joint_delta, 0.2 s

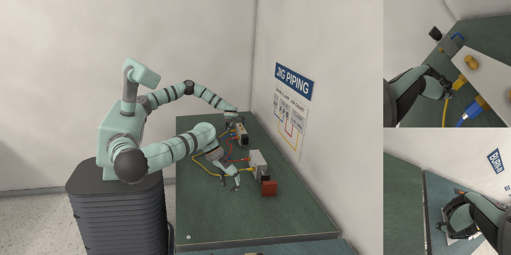R joints 132 99 -109 126 -140 103 -115, 492 -363 214, -1 0 -100, 71 -70 0, 25, tips 13 20 105, 17 58 105, 3 58 105. L joints 110 54 -118 71 -123 98 -80, 631 367 52, -1 0 -100, 2 -100 0, 0, tips 6 -32 105, 18 -42 106, 4 -45 106. Torso joints 141. Base. Camera 354 -1027 781, 2 90 -44, 100 -5 -5

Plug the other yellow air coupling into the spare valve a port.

R502505500505498503499499t500500500i500500500m500500501 L508514498531494500516500t511463479i496523487m500515492
